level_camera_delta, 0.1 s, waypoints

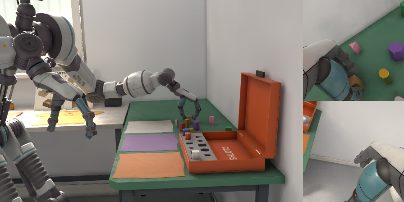R -242 238 913, 0 100 0, 91 0 -41, 119, tips 21 -14 152, 30 130 154, 6 130 155. L 192 419 1768, 0 100 0, -100 0 -3, 33, tips 22 -31 153, 30 -85 154, 5 -84 154. Camera 461, -1 18 98, 100 4 0

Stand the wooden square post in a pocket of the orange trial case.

R500500500500501500500t500500500i500500500 L500500500500500500492t500497500i500504500m500505500
